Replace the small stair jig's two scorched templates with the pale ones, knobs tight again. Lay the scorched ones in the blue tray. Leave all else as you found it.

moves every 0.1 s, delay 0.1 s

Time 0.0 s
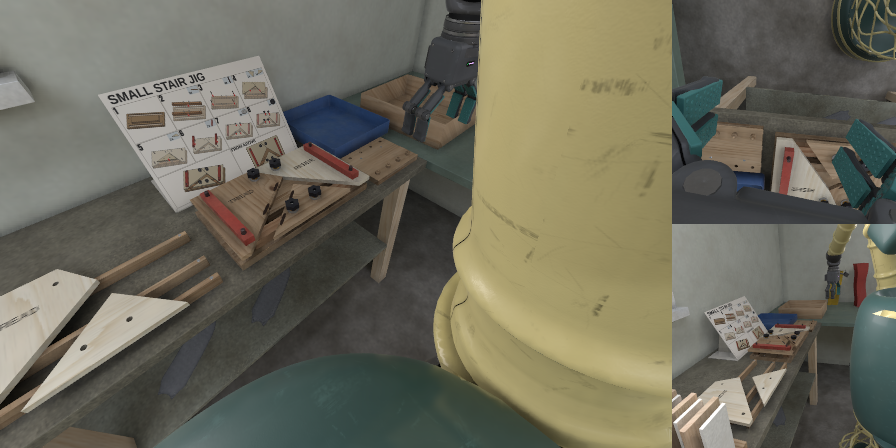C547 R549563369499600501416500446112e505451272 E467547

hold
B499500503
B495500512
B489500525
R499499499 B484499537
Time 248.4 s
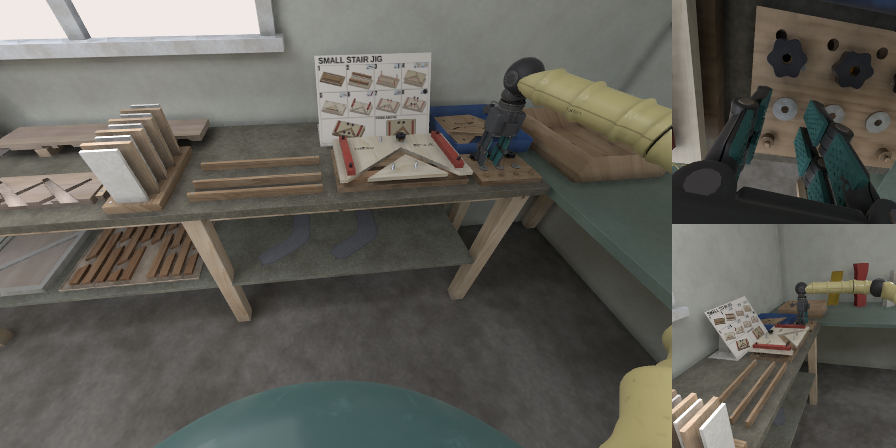C545 R620611432500600500600500497035e653558316 E498545

R499512499500500500492
R499507499
R500504500
hold
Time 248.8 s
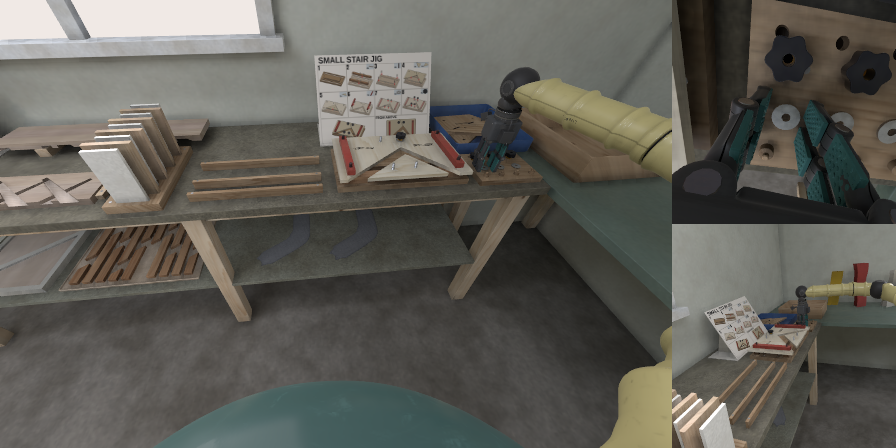C545 R620616432500600500600500497035e654561316 E498545

hold
R500501500500500500492
hold
hold
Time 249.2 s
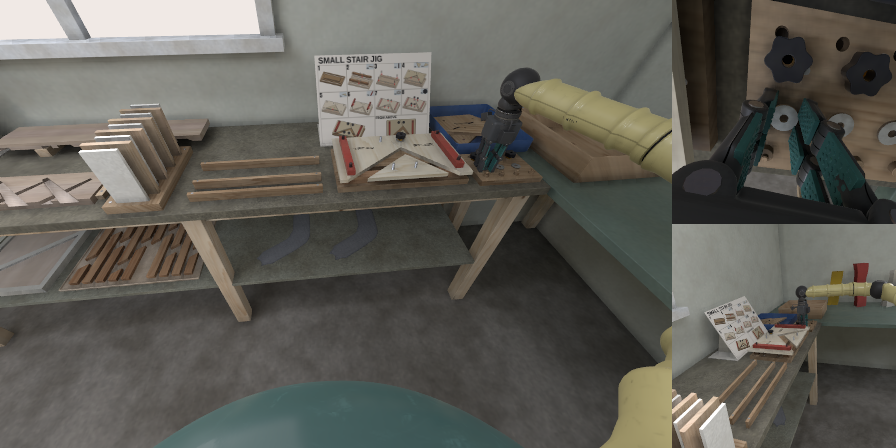C545 R620616432500600500600500497023e654561316 E498545

hold
R499491499500498500496
R499482500500494500500
R498474500500491500500
R497473500500488499500
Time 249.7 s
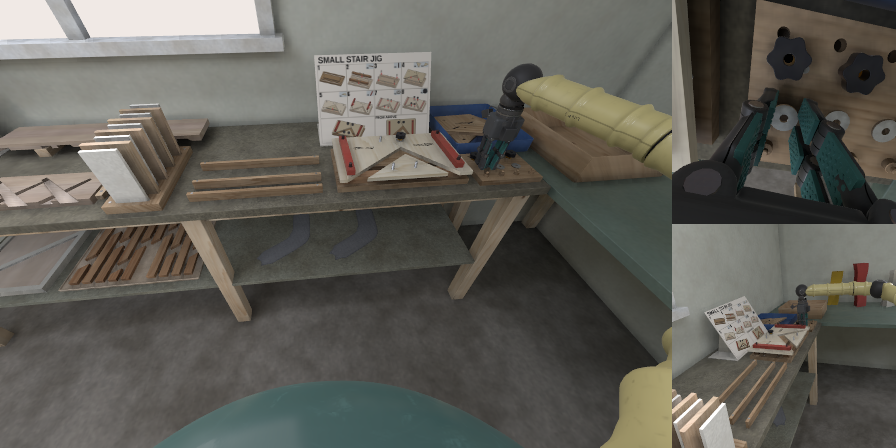C545 R620612432499600500600501501023e653559316 E498545

R495475501500487499500
R492478502500487500500
R489481504499487500500
R485482505500486500500
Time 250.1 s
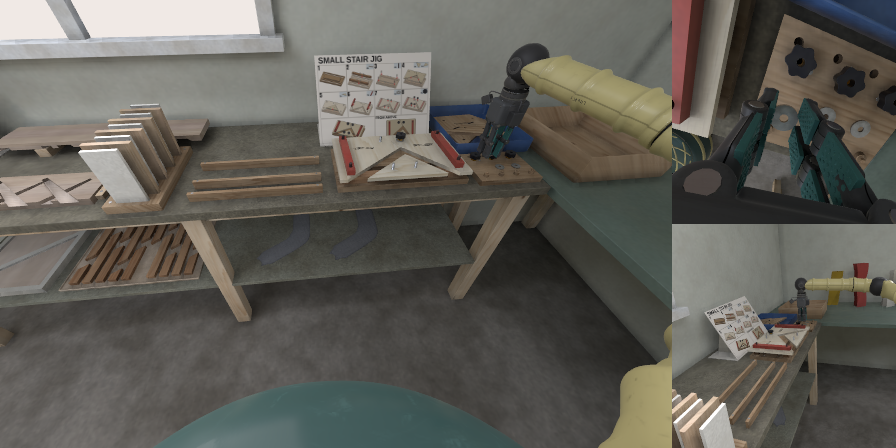C545 R618602432500600500598500519023e652555317 E498545

R475484508500486500500
R465487511500487500500
R455493515500487500500
R450498516500487500500e474500524
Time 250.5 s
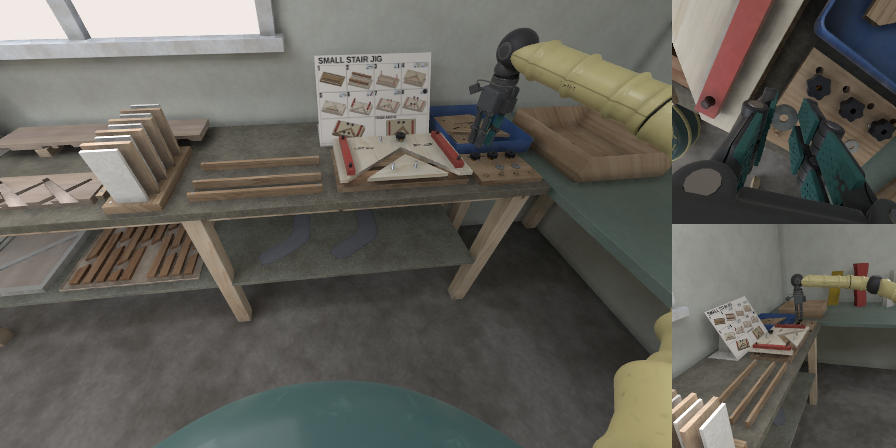C545 R608595436500600500592500539023e646552322 E498545

R449500516500487500500
R448500517500487500500
R447498517501486500500
R447499517501486500500
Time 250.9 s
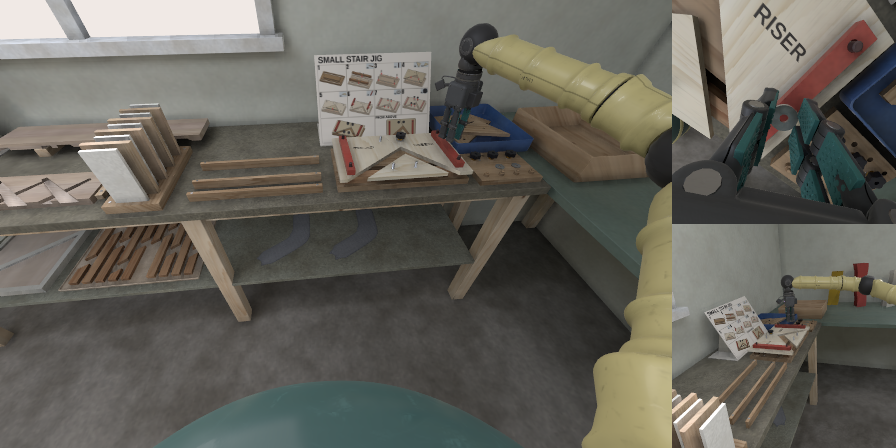C545 R587595443500600499583501556023e634551333 E498545

R448500517501487500500
R449500516500487500500
R450500516500487500500
R453501515501487500500e463504521
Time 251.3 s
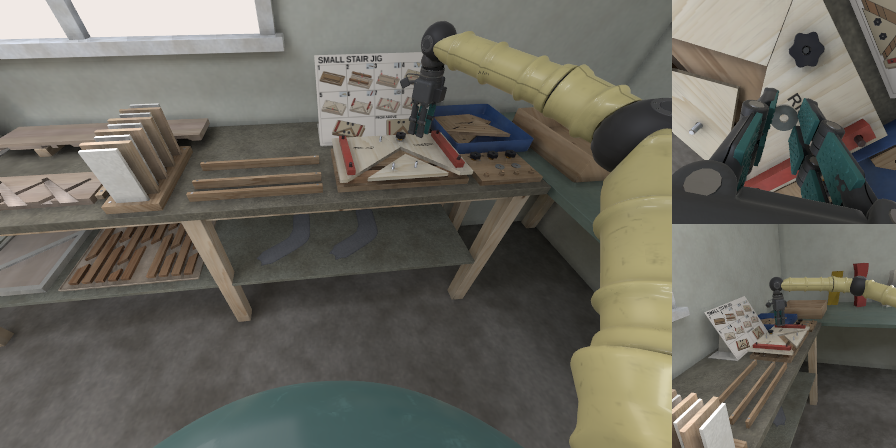C545 R564595451500600499569500572023e618550344 E498545

R461505512501487500500
R471510509501487500500
R480510506500489500500
R487507504500492500500
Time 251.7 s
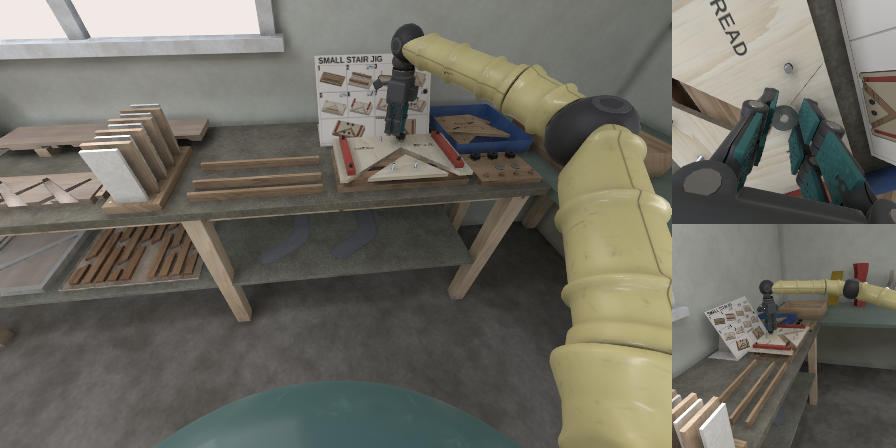C545 R548597457500600500554500584023e605552351 E498545

R494503502
hold
hold
R493501502
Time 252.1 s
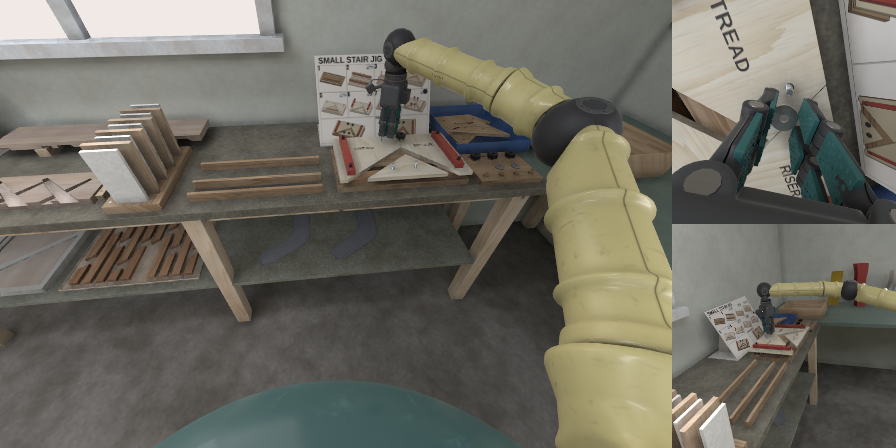C545 R544599458500600500547500588023e602553353 E498545

R487503505
R487504506
R491504505
R495504502
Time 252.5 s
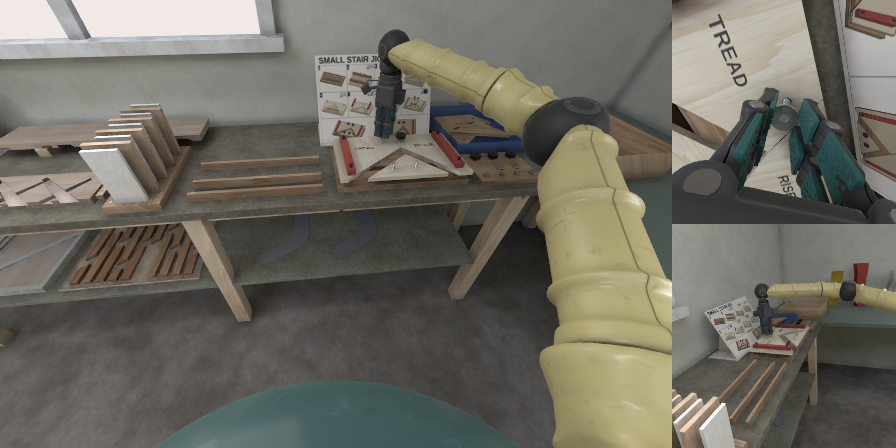C545 R541600460500600500548500588023e598553354 E498545

R498506501
R500507500
R500508499
R500510499
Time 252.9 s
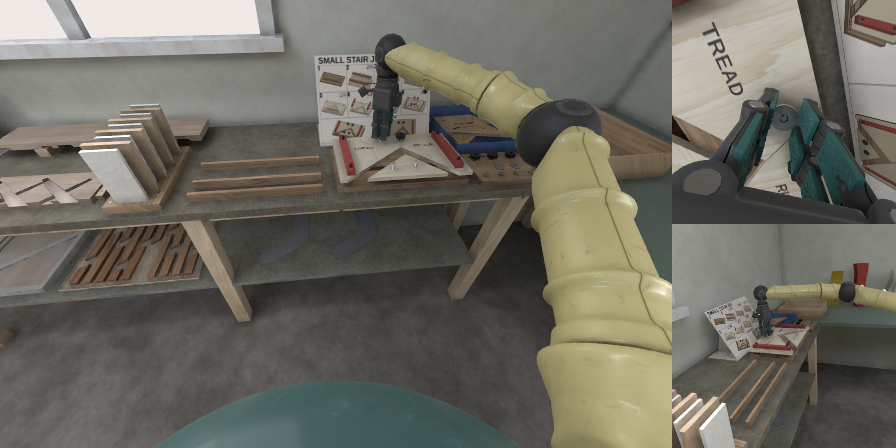C545 R539603460500600500548500588023e596555355 E498545

R500509500500500500514
R500505500500500500511
hold
hold
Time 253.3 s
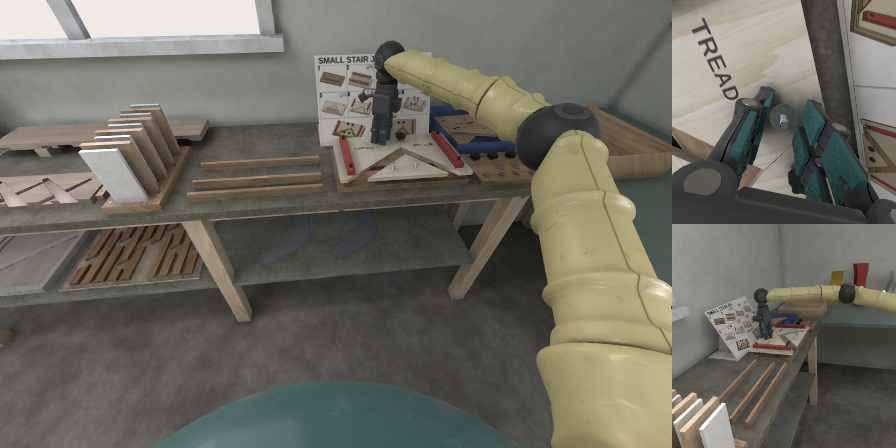C545 R539607460500600500548500588036e597556355 E498545

hold
hold
R499492500500495500500
R500483500500491500500
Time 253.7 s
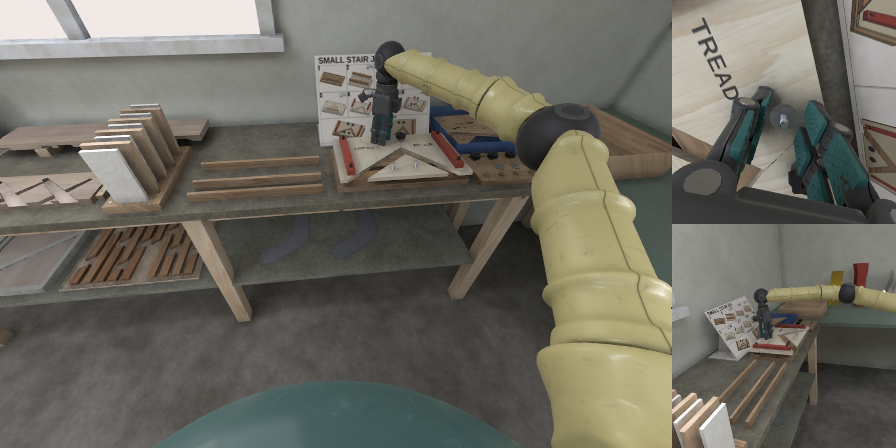C545 R539606460500600500547500588034e597556355 E498545

R501478499500486500500
R504479498500482500500
R509483498500481500500
R516487497500481500504
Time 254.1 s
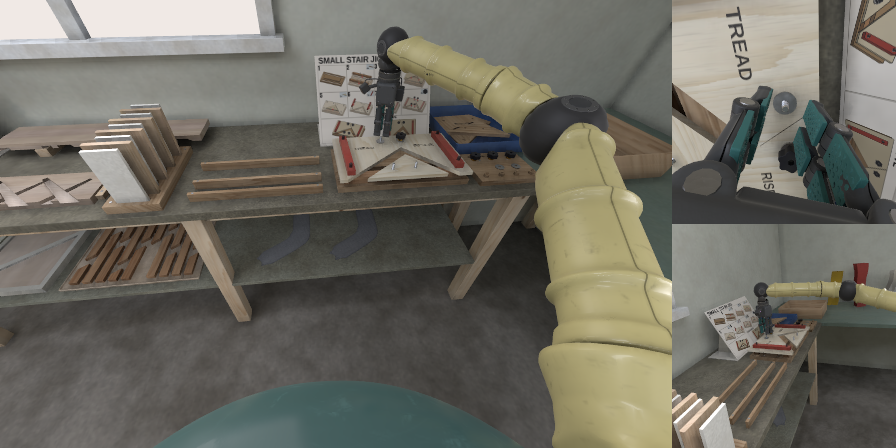C545 R540598460500600500525500597034e597553354 E498545

R528491495500481500500
R539496493499481500500
R546499491499481500500
R547500491500480500500
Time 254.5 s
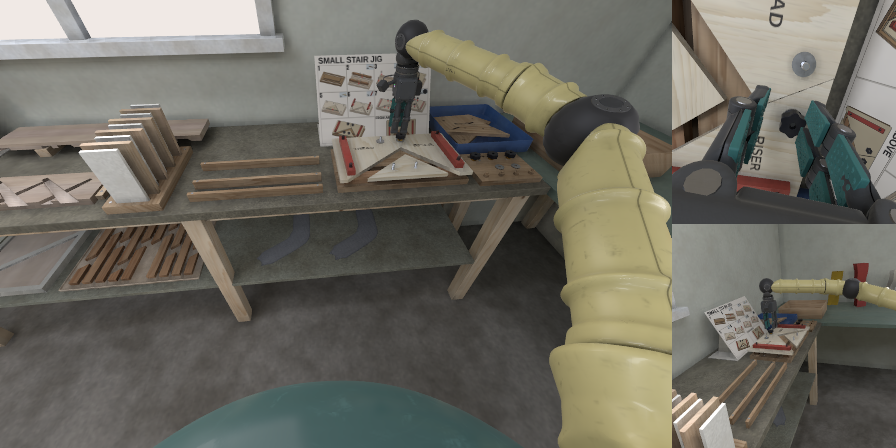C545 R554595457500600500497500600038e605551351 E498545

R547499491500480500500e533505484
R547499491499481500500e530506484
R547501491499481500504e527503486
R546500491500481500500e527503485
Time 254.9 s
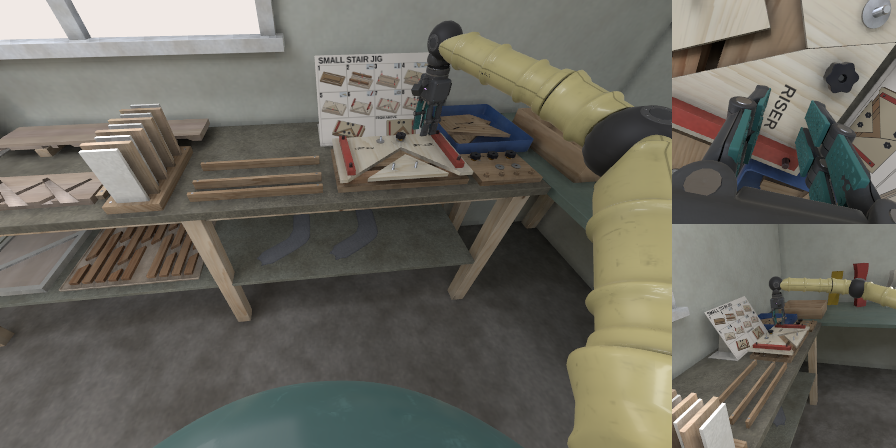C545 R575595453499600500467500595038e619553344 E498545

R546499491500481499500
R547499491499480499500
R547499491499480500500
R546500491500481500500
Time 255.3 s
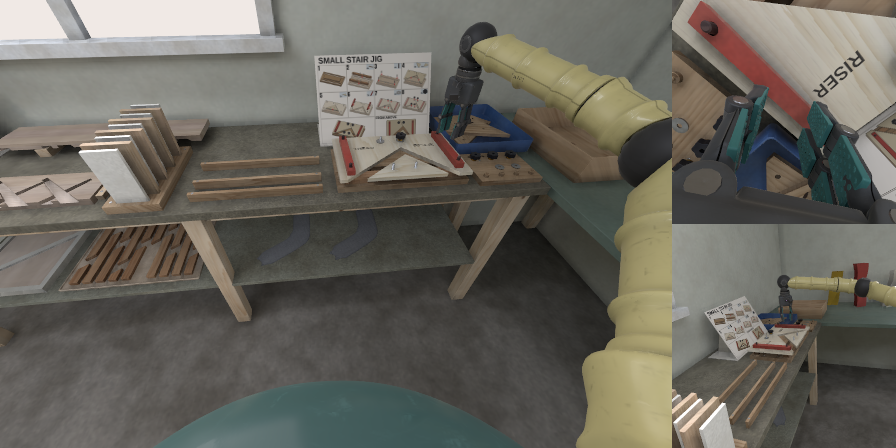C545 R595595449500600500441500581042e630554337 E498545

R544501491500481500500
R540504492500481499504
R530510494500481499500
R520516496500481500500
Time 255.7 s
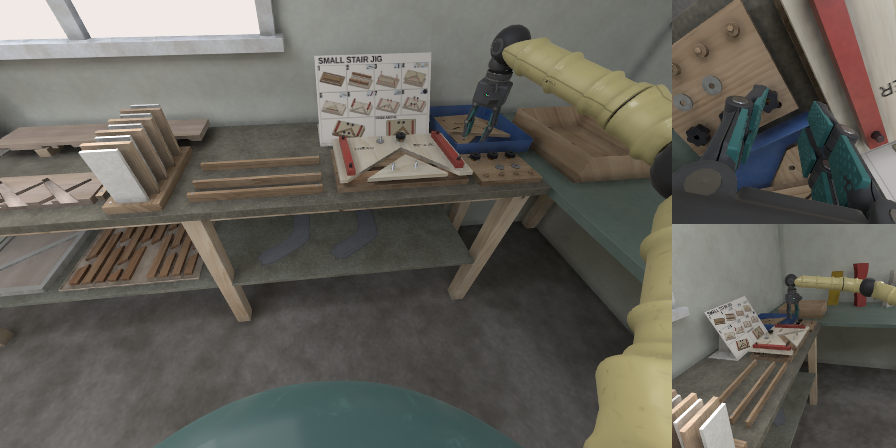C545 R613596446500600500420500560046e639555330 E498545

R510521498499480500500
R504521499500481499500e504513499
R500517499500485499500
R500511499500489500500
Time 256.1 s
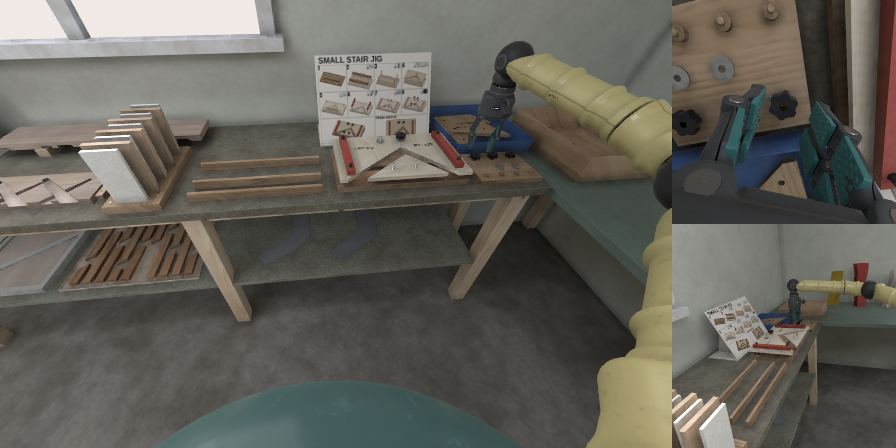C545 R617605445500600500406500535046e642559328 E498545

R499504500500494500503
R499501500500499500503
R499500500500500500495
hold
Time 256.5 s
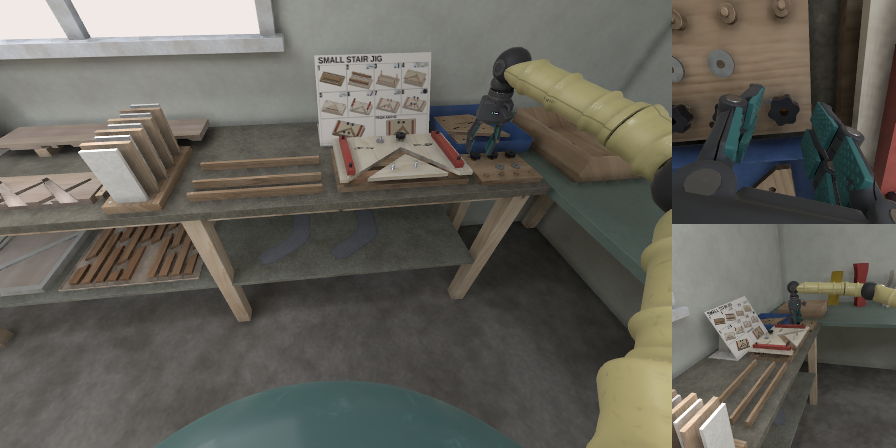C545 R618607445500600500404500528046e643561328 E498545

hold
hold
R499507500
R499514500500500500496
R500516500
